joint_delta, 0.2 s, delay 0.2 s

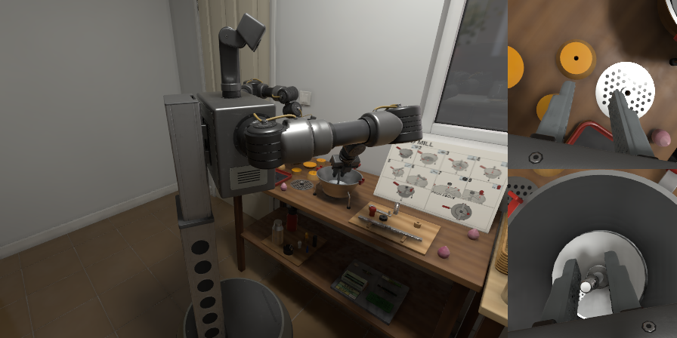R joints 95 11 -110 95 -40 -2 -81, 542 50 117, 14 49 -86, 96 -26 0, 25. L joints 99 56 -98 124 -67 -6 -63, 498 281 174, 29 -25 -93, -64 -76 0, 34. Torso joints 710. Base. Camera -154 -835 623, 28 87 -41, 95 -32 -2

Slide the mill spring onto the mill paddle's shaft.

R534519518531478517523500 L500500500501500500501500 B500500500
